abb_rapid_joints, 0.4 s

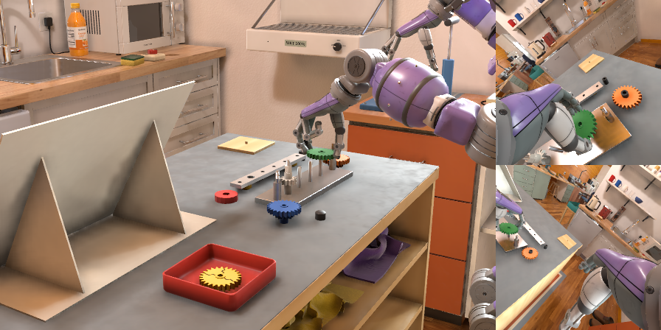R joints 156 17 -80 126 -87 99 -71, 353 38 215, 0 0 -100, 100 0 0, 96, tips 15 -12 123, 21 106 124, 4 106 125, -13 107 122. L joints 64 74 -16 112 77 -74 10, 502 346 74, 0 0 -100, -96 30 0, 56, tips 15 -9 125, 24 -81 125, 6 -81 125, -10 -43 55. Torso joints 353. Base. Camera 208 1703 489, 31 -90 -31, -95 -32 -1
T_ROB_R: MoveAbsJ [155.6,16.5,-79.7,126.0,-86.9,99.5,-70.5], vmax, fine, tool0;
T_ROB_R: g_MoveTo 96.0;
T_ROB_R: Set_thumb [14.9,-12.0,123.1];
T_ROB_R: Set_index [21.1,105.6,124.2];
T_ROB_R: Set_middle [3.9,106.3,125.3];
T_ROB_R: Set_ring [-12.5,106.7,121.6];
T_ROB_L: MoveAbsJ [63.7,74.0,-16.1,112.2,76.6,-74.0,10.0], vmax, fine, tool0;
T_ROB_L: g_MoveTo 56.4;
T_ROB_L: Set_thumb [15.2,-9.3,124.5];
T_ROB_L: Set_index [24.1,-80.5,125.4];
T_ROB_L: Set_middle [6.0,-80.9,125.1];
T_ROB_L: Set_ring [-9.8,-42.9,55.4];
Set_torso [353.1];
Set_base [0.0,0.0,0.0];

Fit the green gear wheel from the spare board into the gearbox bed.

T_ROB_R: MoveAbsJ [155.6,16.5,-79.6,126.0,-86.9,99.5,-70.5], vmax, fine, tool0;
T_ROB_L: MoveAbsJ [63.1,74.4,-15.9,112.9,76.6,-73.5,10.6], vmax, fine, tool0;
T_ROB_L: g_MoveTo 41.5;
T_ROB_L: Set_thumb [16.0,-24.7,123.5];
T_ROB_L: Set_index [23.0,-72.3,124.7];
T_ROB_L: Set_middle [6.3,-73.9,123.5];
T_ROB_L: Set_ring [-9.8,-43.0,55.3];
